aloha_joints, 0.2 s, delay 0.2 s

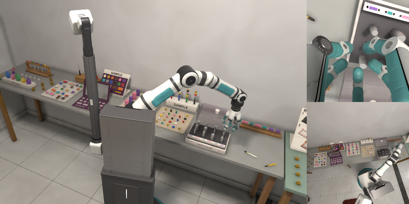R joints 64 48 73 0 60 -100, 343 -590 174, 0 1 -100, 82 58 1, 35, tips 0 -26 147, 25 -8 146, 15 21 146, -15 21 146, -24 -8 146. Torso joints 722. Base. Camera -1046 -259 1219, 83 12 -55, 17 -99 4
[1.126, 0.832, 1.270, 0.008, 1.051, -1.744, 0.22, 0.000, -0.026, 0.147, 0.025, -0.008, 0.146, 0.015, 0.021, 0.146, -0.015, 0.021, 0.146, -0.024, -0.008, 0.146, 0.722, 0.000, 0.000, 0.000]

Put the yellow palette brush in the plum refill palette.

[1.187, 1.013, 0.999, -0.002, 1.128, -1.880, 0.23, 0.000, -0.026, 0.147, 0.025, -0.008, 0.146, 0.015, 0.022, 0.146, -0.015, 0.021, 0.146, -0.025, -0.008, 0.146, 0.722, 0.000, 0.000, 0.000]
